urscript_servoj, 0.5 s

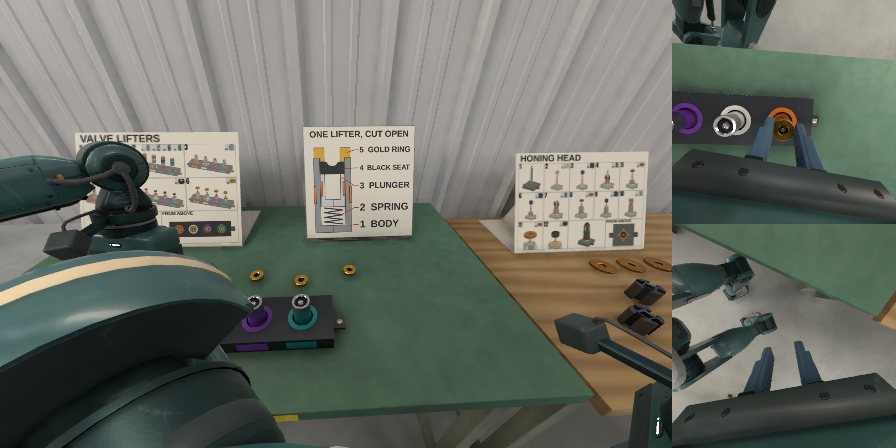R joints 96 37 -81 133 -78 95 17, 289 -100 66, 0 1 -100, 99 -17 0, 30. L joints 74 145 -67 137 -64 103 -149, 70 437 86, -22 -15 -96, -57 82 0, 28. Torso joints 285. Base. Head 42 33. Camera 96 60 384, 62 56 -55, 67 -74 0
servoj([1.6796, 0.6464, -1.4222, 2.3293, -1.3635, 1.6567, 0.2987]) # right
rq_move(186) # right
servoj([1.2987, 2.5286, -1.1769, 2.3971, -1.1186, 1.7967, -2.6061]) # left
rq_move(191) # left
set_torso([0.285])
set_base([0.000, 0.000, 0.0000])
set_head([0.7312, 0.5764])

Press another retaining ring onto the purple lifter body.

servoj([1.6789, 0.6465, -1.4230, 2.3294, -1.3647, 1.6562, 0.2984]) # right
servoj([1.2886, 2.5163, -1.1393, 2.3839, -1.0911, 1.8139, -2.5956]) # left
rq_move(163) # left
